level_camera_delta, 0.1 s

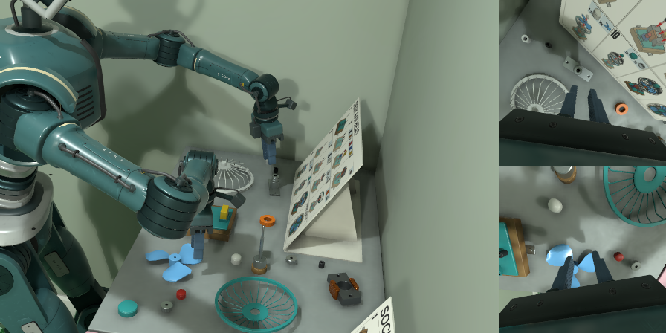R -53 814 1149, 0 100 0, 19 0 -98, 35. L 115 770 1536, 16 98 7, 38 0 -93, 22. Base. Camera 882, 4 46 89, 100 -8 0

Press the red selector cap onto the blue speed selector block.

R486504453500491500500 L500500500 B500500500
